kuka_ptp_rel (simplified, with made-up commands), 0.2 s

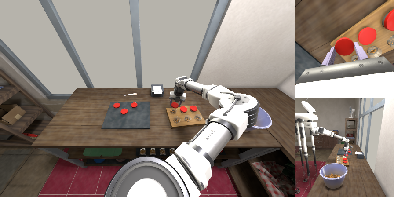R joints 60 102 -114 82 -74 68 -148, 776 -229 853, -1 0 -100, -28 -96 0, 57. Torso joints 662. Base. Head -1 45. Camera 251 -1 1456, 70 -1 -71, -1 -100 0

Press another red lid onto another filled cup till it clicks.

GRIP(46.8)
